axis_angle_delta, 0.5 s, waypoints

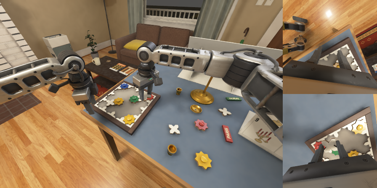R 495 -105 86, 0 0 -100, -51 86 0, 40. L 470 140 83, 0 0 -100, 100 1 0, 50. Base. Camera 122 -15 443, 73 -13 -67, -18 -98 0

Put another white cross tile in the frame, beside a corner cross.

right position: 0.8 4.3 -1.0; rotation: 0.01 -0.02 -1.00 20.5; gripper: 3.0
left position: 0.0 0.0 0.0
